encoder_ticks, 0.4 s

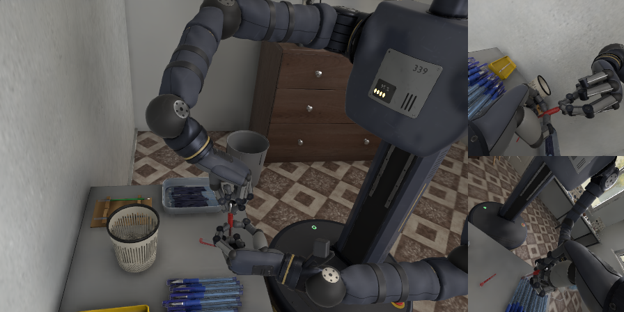R joints 96 19 -116 68 -32 78 58, 517 -49 802, 3 20 -98, -88 48 7, 0, tips 15 39 125, 24 52 126, 6 56 126, -10 40 62, -21 39 56. L joints 13 15 -31 86 111 -31 5, 517 -47 754, -12 -99 7, -99 13 8, 0, tips 18 -35 106, 19 -55 108, 6 -44 64, -10 -42 58, -21 -41 52. Torso joints 561. Camera 827 316 1263, -52 -63 -58, -81 58 10
3142,2267,729,2819,1689,2939,2703,0,15,39,125,24,52,126,6,56,126,-10,40,62,-21,39,56,2200,2219,1692,3026,3312,1692,2103,0,18,-35,106,19,-55,108,6,-44,64,-10,-42,58,-21,-41,52,561

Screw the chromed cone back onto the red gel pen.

3187,2428,670,3058,1754,2526,3112,0,15,47,123,24,50,125,6,51,124,-10,41,60,-21,40,55,2201,2220,1692,3027,3312,1693,2105,0,19,-39,105,20,-51,106,6,-44,65,-10,-42,57,-22,-41,52,561
